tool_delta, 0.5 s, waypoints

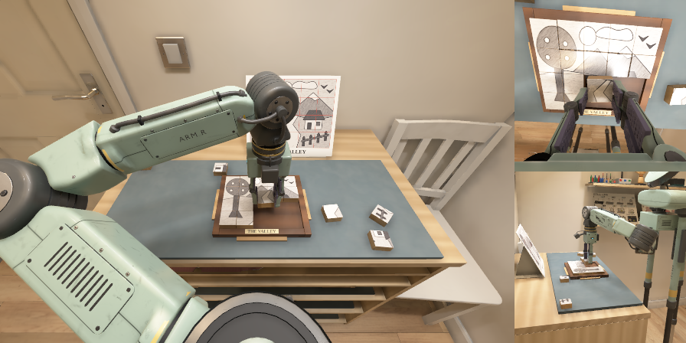R 21 389 306, 0 100 1, 100 0 6, 39. Base. Head 0 45. Camera 467, 0 70 71, 100 0 0

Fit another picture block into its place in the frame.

R495505503499499507490 B500500500 E500500
